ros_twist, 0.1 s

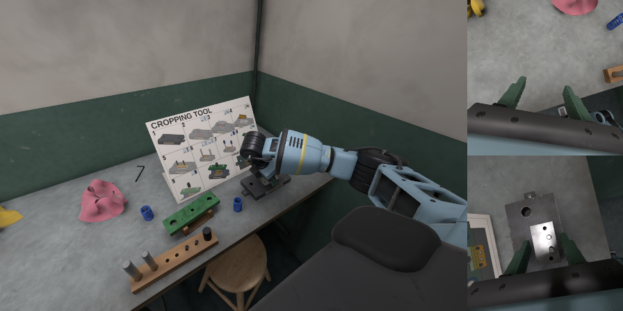R 513 -416 41, 0 -44 -90, -100 -1 0, 54. L 461 330 146, 42 -20 -89, -44 -90 0, 68. Base. Head -32 39. Camera 176 -45 546, 66 -41 -63, -53 -85 0

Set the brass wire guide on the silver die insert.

right_twist: {linear: {x: -0.017, y: -0.008, z: 0.125}, angular: {x: 0.01, y: 0.00, z: 0.09}}
right_gripper: {position: 0.054}
left_twist: {linear: {x: 0.000, y: 0.000, z: 0.000}, angular: {x: 0.00, y: 0.00, z: 0.00}}
left_gripper: {position: 0.068}
cmd_vel: {linear: {x: 0.000, y: 0.000}, angular: {z: 0.00}}
head: {pan: 0.00, tilt: 0.00}
